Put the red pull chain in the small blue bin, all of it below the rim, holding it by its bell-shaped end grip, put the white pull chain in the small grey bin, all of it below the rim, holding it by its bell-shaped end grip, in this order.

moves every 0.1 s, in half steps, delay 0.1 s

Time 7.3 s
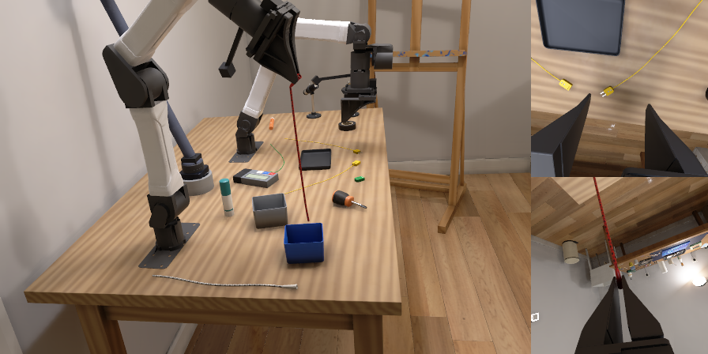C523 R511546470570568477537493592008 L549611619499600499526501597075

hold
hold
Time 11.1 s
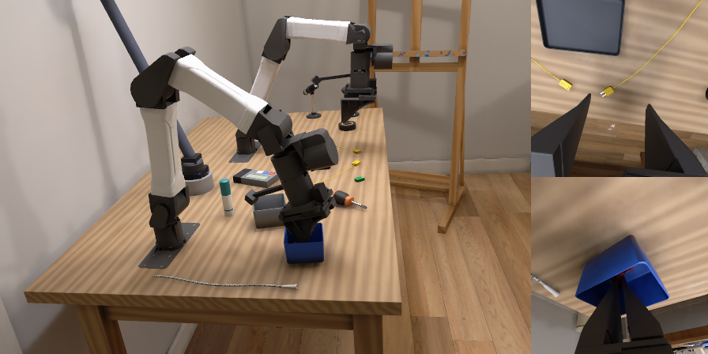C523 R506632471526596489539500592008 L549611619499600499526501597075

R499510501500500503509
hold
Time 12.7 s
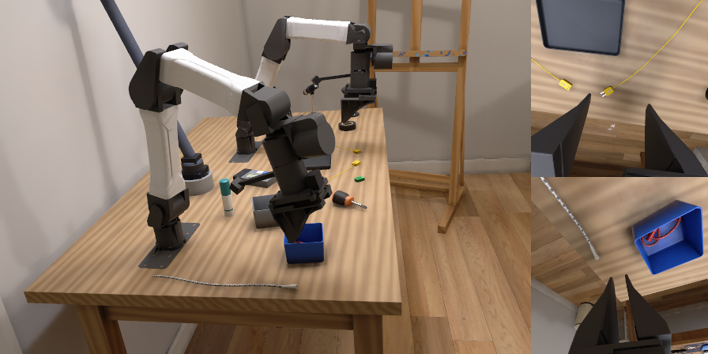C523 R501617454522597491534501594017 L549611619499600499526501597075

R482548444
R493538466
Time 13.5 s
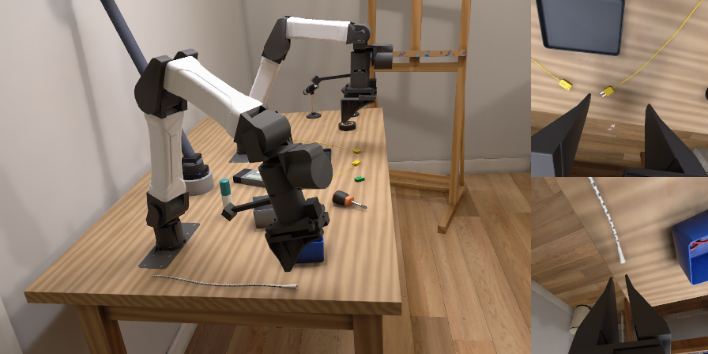C523 R498625442521597493529501596017 L549611619499600499526501597075

hold
hold
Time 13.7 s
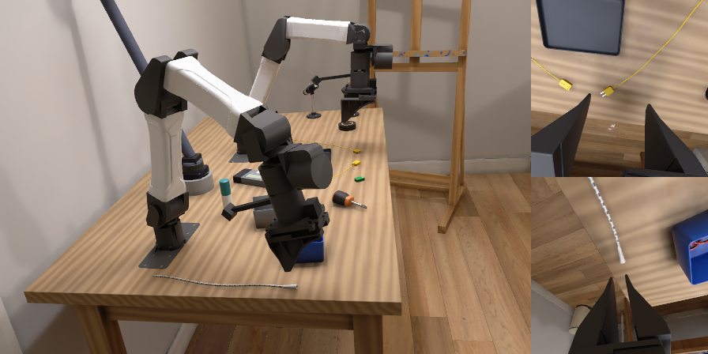C523 R498625442521597493529501596017 L549611619499600499526501597075

hold
hold
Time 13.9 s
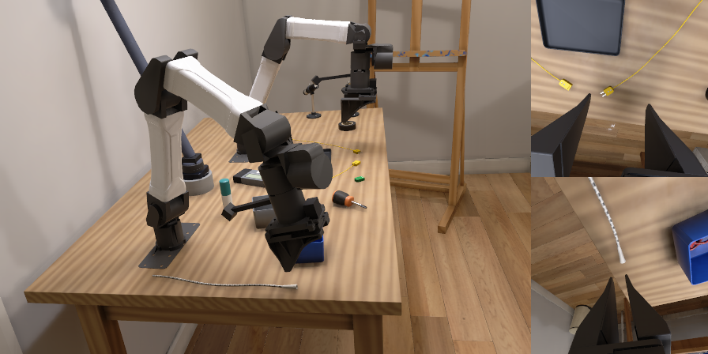C523 R498625442521597493529501596017 L549611619499600499526501597075

hold
hold
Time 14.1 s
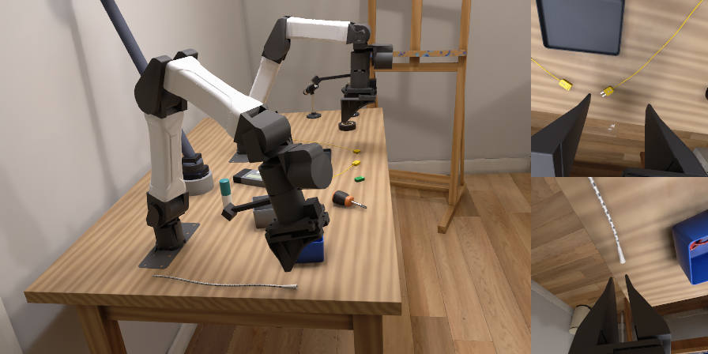C523 R498625442521597493529501596017 L549611619499600499526501597075

hold
hold
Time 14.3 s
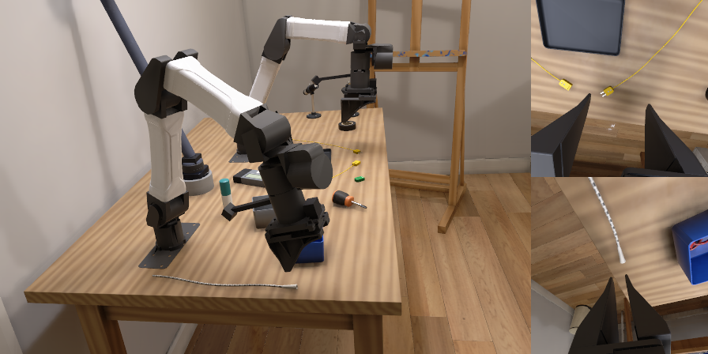C523 R498625442521598493529501596017 L549611619499600499526501597075

hold
hold
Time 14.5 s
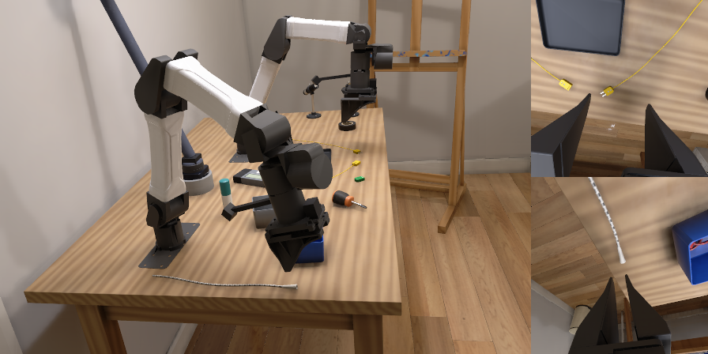C523 R498625442521598493529501596017 L549611619499600499526501597075

hold
hold
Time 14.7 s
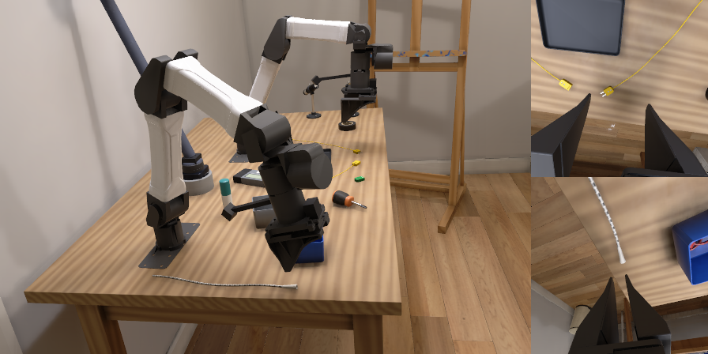C523 R498625442521598493529501596017 L549611619499600499526501597075

hold
hold
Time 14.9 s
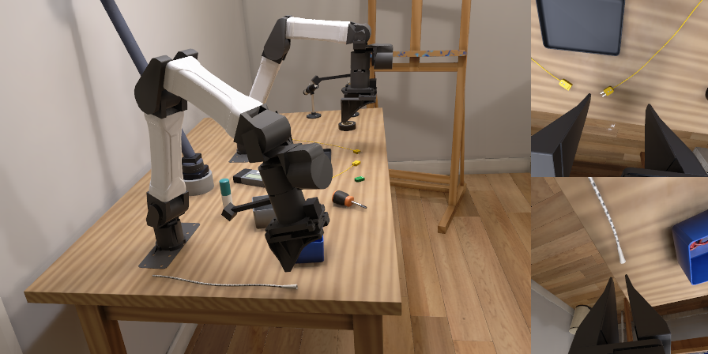C523 R498625442521598493529501596017 L549611619499600499526501597075

hold
hold
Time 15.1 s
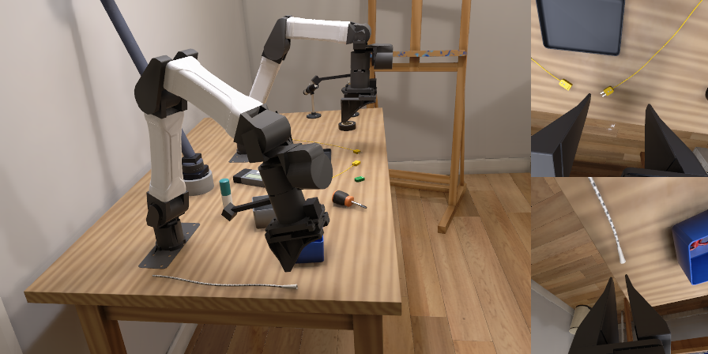C523 R498625442521598493529501596017 L549611619499600499526501597075

hold
hold
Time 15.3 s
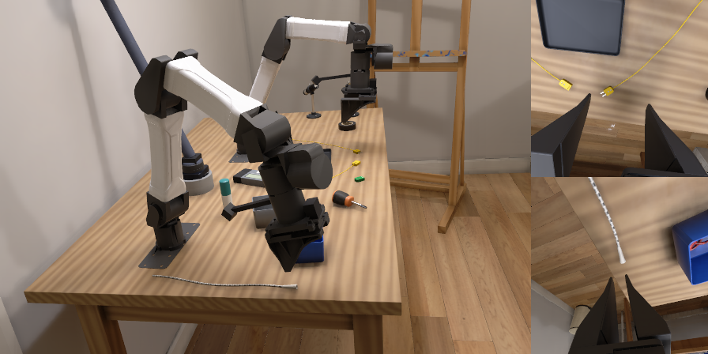C523 R498625442521598493529501596017 L549611619499600499526501597075

hold
hold
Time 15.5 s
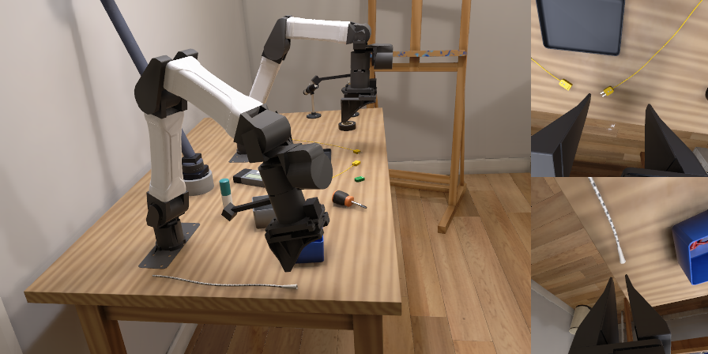C523 R498625442521598493529501596017 L549611619499600499526501597075

hold
hold
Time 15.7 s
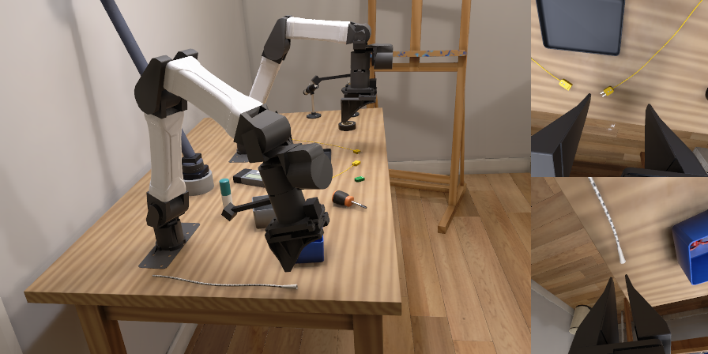C523 R498625442521598493529501596017 L549611619499600499526501597075

hold
hold
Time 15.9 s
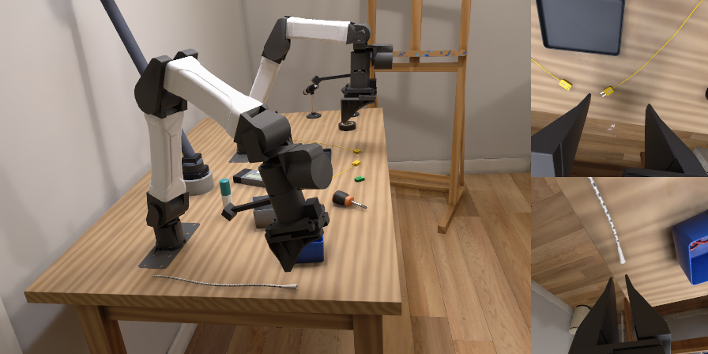C523 R498625442521598493529501596017 L549611619499600499526501597075

hold
R497534506503498503509
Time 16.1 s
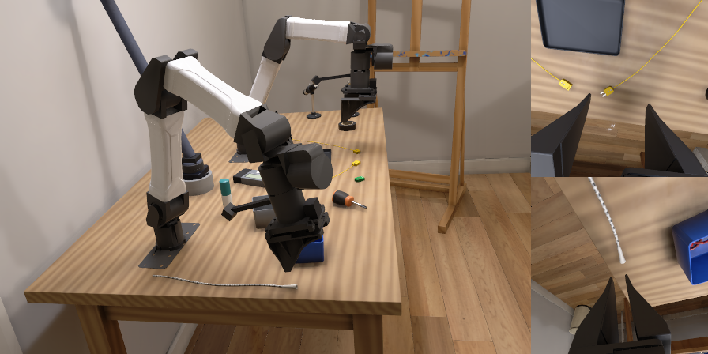C523 R498625442521598493529501596017 L549611619499600499526501597075

R497556508503496503500
R498572510503494503500
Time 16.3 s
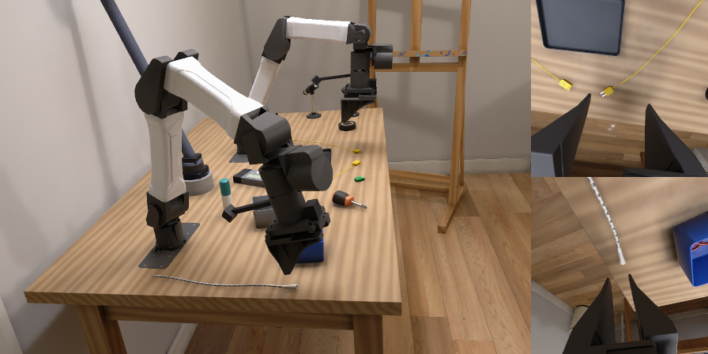C523 R498627442521598493529501596026 L549611619499600499526501597075

R500570508503494500500
R501556507
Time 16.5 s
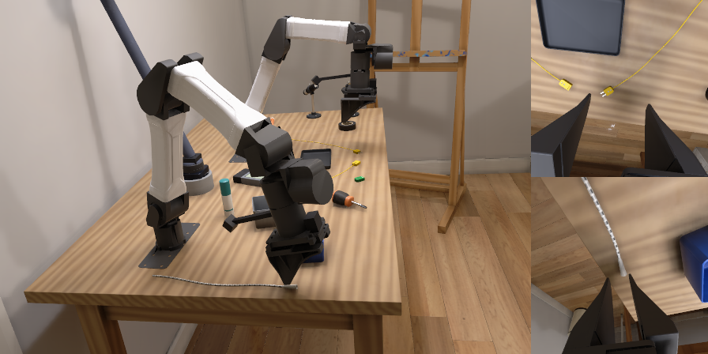C523 R498631443520598494528501596026 L549611619499600499526501597075

R501542507
R500528506501496501500
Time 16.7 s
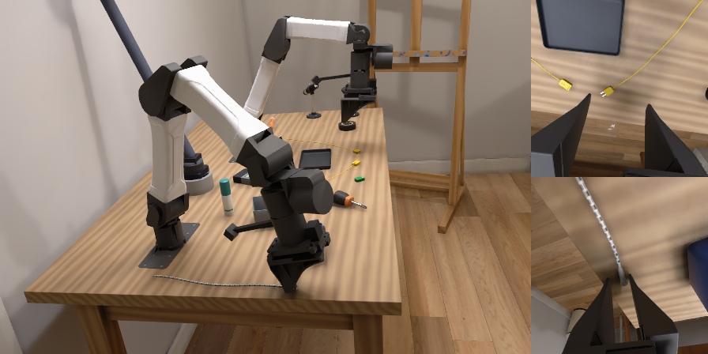C523 R498637443521598494527501596026 L549611619499600499526501597075

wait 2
R500522506501496501474
hold
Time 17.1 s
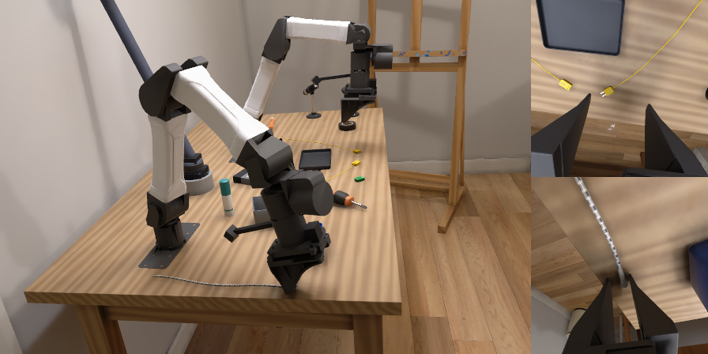C523 R498637443521598494527501596026 L549611619499600499526501597075

R498522504
hold
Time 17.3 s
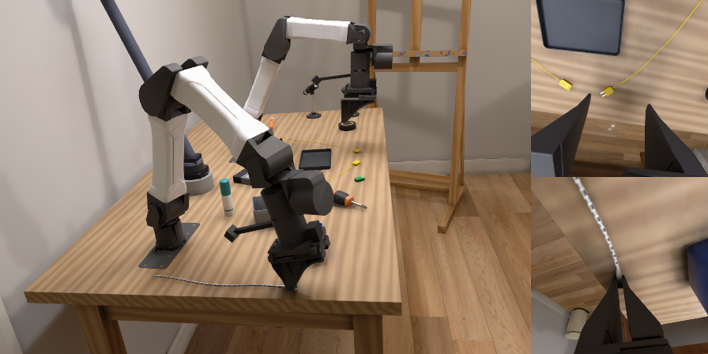C523 R498637443521598494526500596008 L549611619499600499526501597075

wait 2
R491514511501498501500
R484504518500500500500
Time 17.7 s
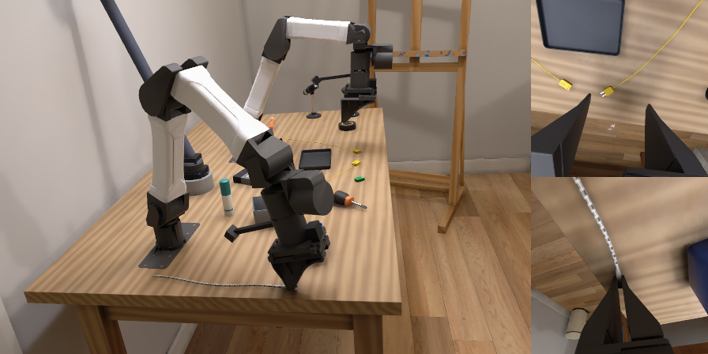C523 R498637443521598494526500596008 L549611619499600499526501597075

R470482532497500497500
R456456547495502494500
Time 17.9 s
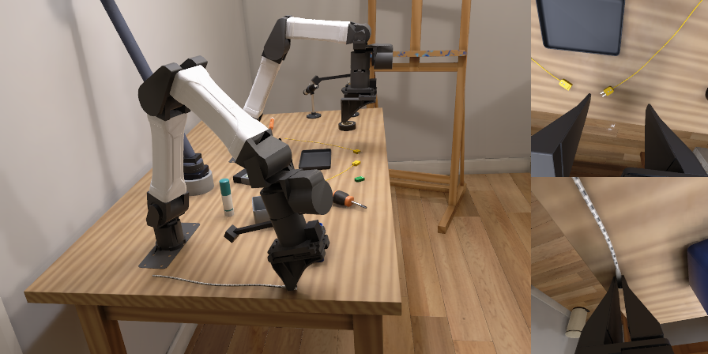C523 R498637443522597493526501596008 L549611619499600499526501597075

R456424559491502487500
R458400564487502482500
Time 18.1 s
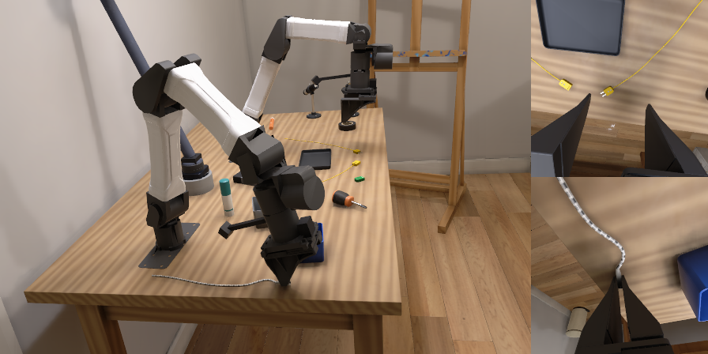C523 R495636446522597493527501596008 L549611619499600499526501597075

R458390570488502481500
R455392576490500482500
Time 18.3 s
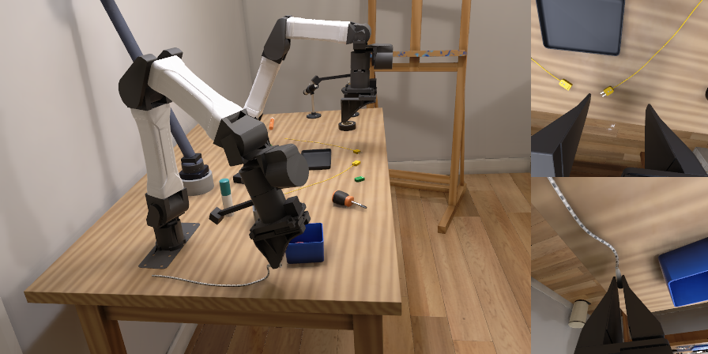C523 R491626452528595489527503596009 L549611619499600499526501597075

R451394580491500484500
R451396580491498484500
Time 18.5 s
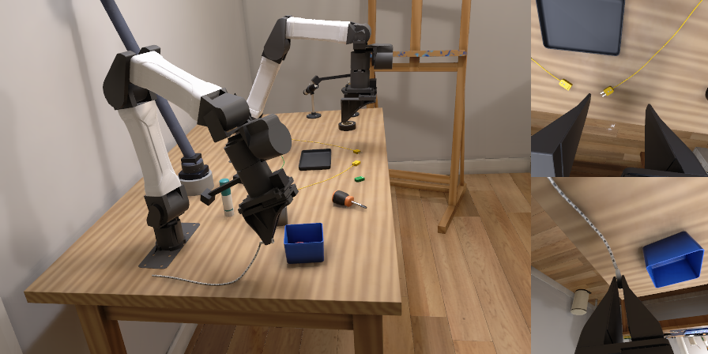C523 R489619456533593486528505596008 L549611619499600499526501597075

R451396577492494483500
R456390574494492481500
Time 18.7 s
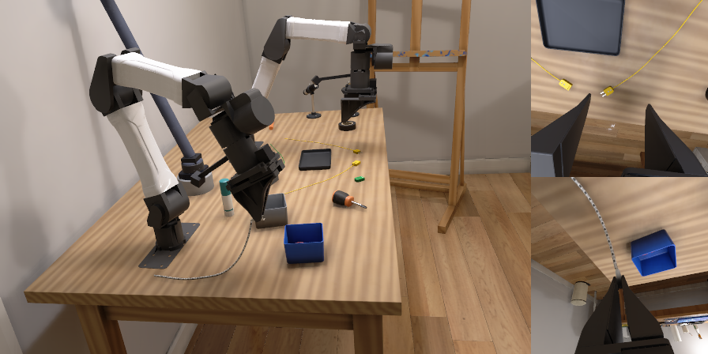C523 R485608464540590483528506596008 L549611619499600499526501597075

R462384572494488478500
R465384575494486476500
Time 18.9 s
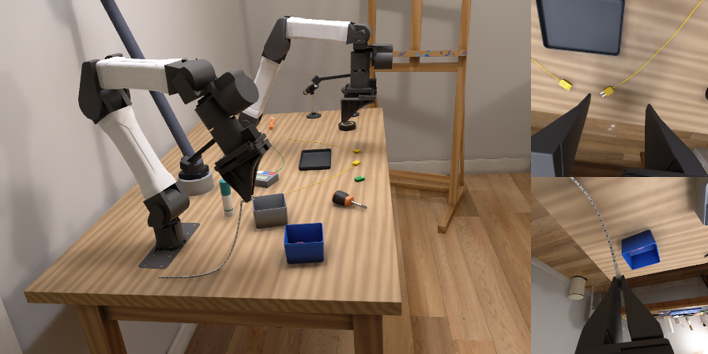C523 R482602469543589483526506596008 L549611619499600499526501597075

R466390576496480477500
R469398576497476479500
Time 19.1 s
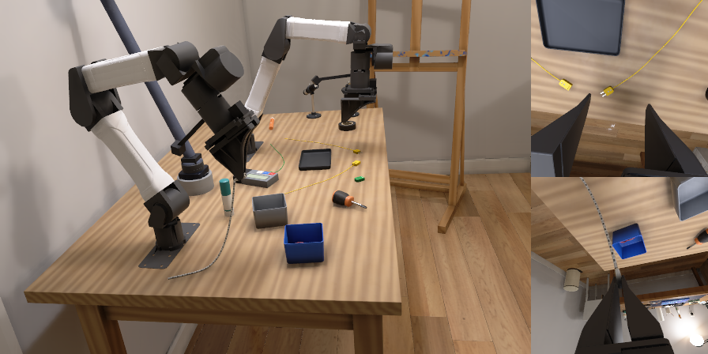C523 R478590477551584483522506597008 L549611619499600499526501597075

R478404577498470480500
R486408577501466480500
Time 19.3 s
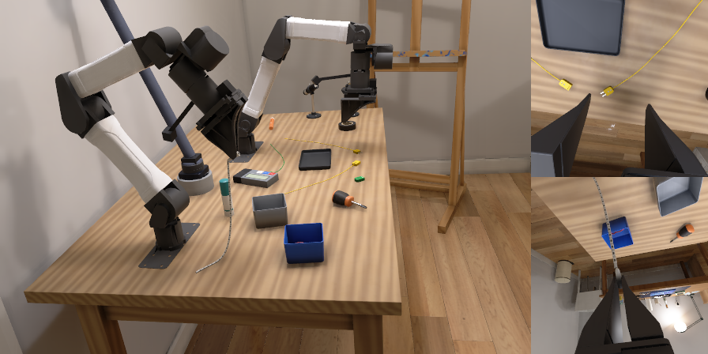C523 R476581483557581486515506599008 L549611619499600499526501597075

R493414576502464482500
R496418573504464483500
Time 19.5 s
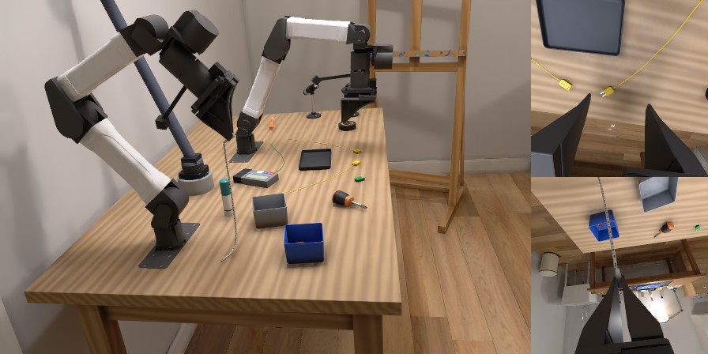C523 R475574490563577493505505600008 L549611619499600499526501597075

R503424570504466483500
R514432563505470488500
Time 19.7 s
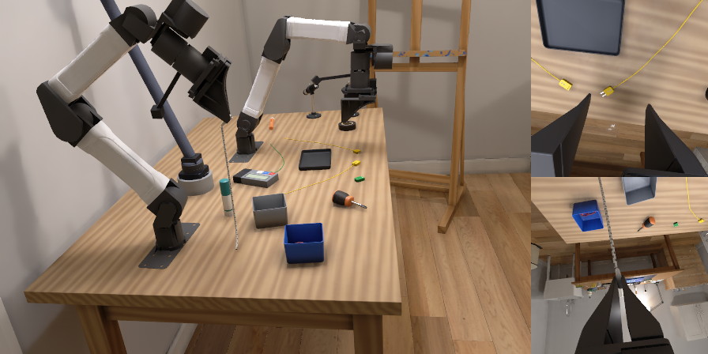C523 R475567496568574502493504600008 L549611619499600499526501597075

R525440555505476490500
R532446547503482492500
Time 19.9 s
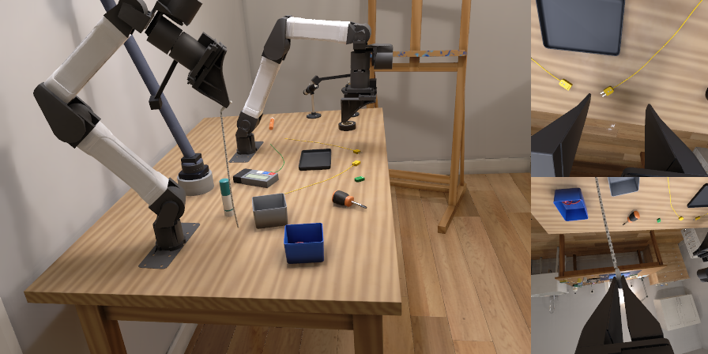C523 R476561502570570510483503599008 L549611619499600499526501597075

R538452539503488492500
R541456533503492492500
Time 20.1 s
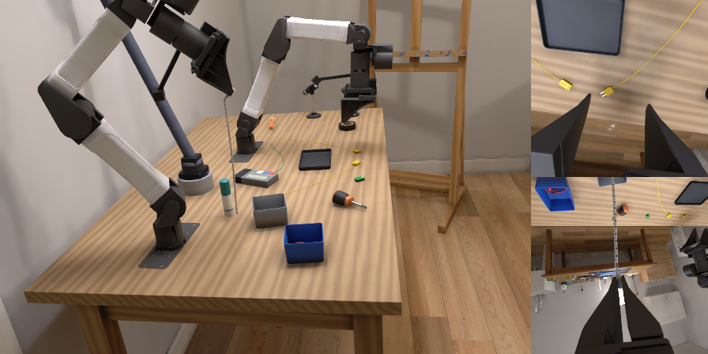C523 R479556506571568515477502597008 L549611619499600499526501597075

R545460526503496492500
R548462527503496492500
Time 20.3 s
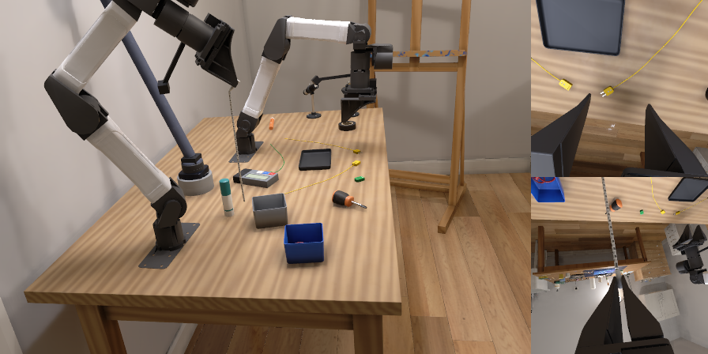C523 R481553509572567518474501597008 L549611619499600499526501597075

R550470525505498493500
R545474524503498494500
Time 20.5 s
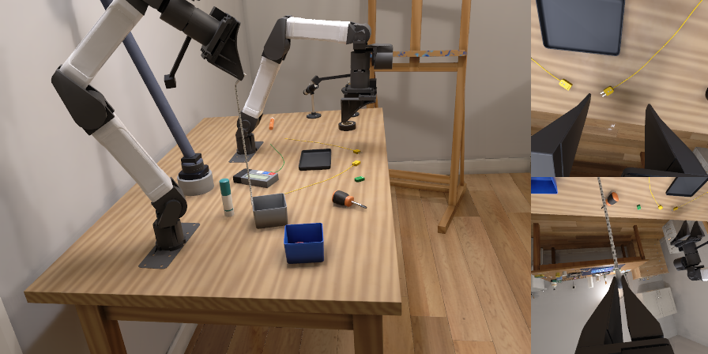C523 R484550511573566520473501596008 L549611619499600499526501597075

R537480520503498494500
R529480520503496494500
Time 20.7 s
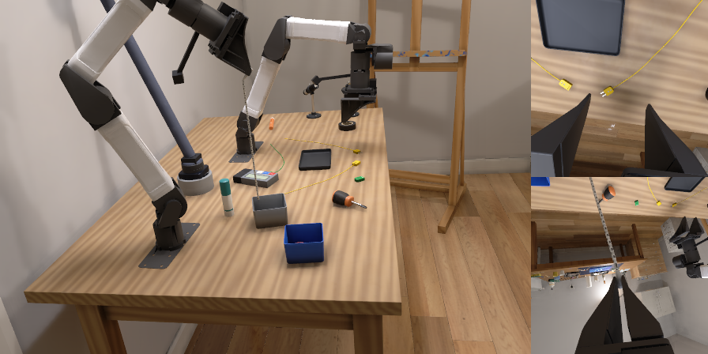C523 R489548513573565521472500596008 L549611619499600499526501597075

hold
hold
